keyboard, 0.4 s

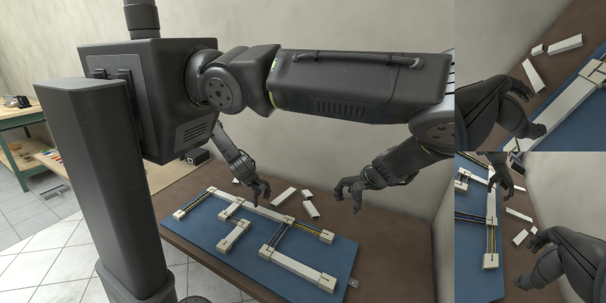R 328 440 553, 0 100 0, -23 0 97, 50, tips 13 8 104, 20 71 105, 5 71 106, -8 34 56, -18 33 50. L 99 539 718, -2 100 -1, -68 -2 -74, 49, tips 12 -8 104, 20 -69 105, 5 -69 105, -9 -35 51, -18 -33 46. Base. Camera 580, -2 42 91, 100 5 0

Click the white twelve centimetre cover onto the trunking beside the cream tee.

R> a1 w1 x1 L> a24 r8 w82 k6 e24 j10 thumb 0 -2 0 ring 0 1 3
